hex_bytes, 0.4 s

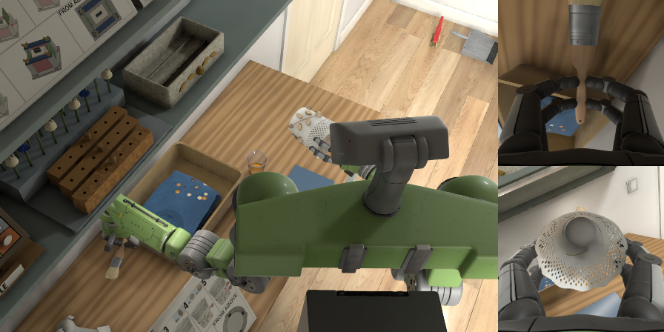R 288 1331 1164, -72 -5 69, 63 37 69, 112, tips 18 -64 147, 18 64 147, -18 64 147, -18 -62 147. L -329 1489 876, 5 99 12, -97 2 22, 6, tips 19 12 130, 18 -10 130, -18 -13 130, -18 14 130. Base. Camera 1606, 2 78 62, 100 -3 0

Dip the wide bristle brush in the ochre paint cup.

84083D84565B8263983B180080080080080080080080080080080080038655173C7E67A64F2FFF80080080080080180C8008008008007F67F1800800800
